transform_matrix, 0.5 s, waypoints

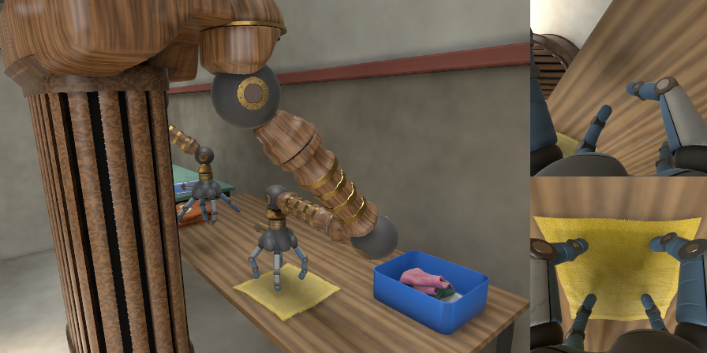R 428 83 44, 0 0 -100, 71 -70 0, 135, tips 0 -78 179, 79 -1 178, 0 77 179, -77 -1 179. L 418 525 139, 0 0 -100, 14 99 0, 44, tips 0 32 179, 146 0 157, 0 -32 179, -144 0 159. Base. Camera -314 -770 649, 62 76 -22, 77 -64 -4
right matrix: 0.702 0.712 0.005 0.428 0.712 -0.702 0.000 0.083 0.003 0.003 -1.000 0.044; gripper: 0.135; thumb: 0.000 -0.078 0.179; index: 0.079 -0.001 0.178; middle: 0.000 0.077 0.179; ring: -0.077 -0.001 0.179
left matrix: -0.990 0.140 -0.004 0.418 0.140 0.990 -0.001 0.525 0.004 -0.001 -1.000 0.139; gripper: 0.044; thumb: 0.000 0.032 0.179; index: 0.146 0.000 0.157; middle: 0.000 -0.032 0.179; ring: -0.144 0.000 0.159
base: 0.000 0.000 0.000

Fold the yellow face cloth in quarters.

right matrix: 0.581 0.814 -0.002 0.449 0.814 -0.581 0.002 0.048 0.000 -0.003 -1.000 0.087; gripper: 0.146; thumb: 0.000 -0.084 0.179; index: 0.084 0.000 0.179; middle: 0.000 0.084 0.179; ring: -0.084 0.000 0.179
left index: 0.145 0.000 0.157; ring: -0.146 0.000 0.157
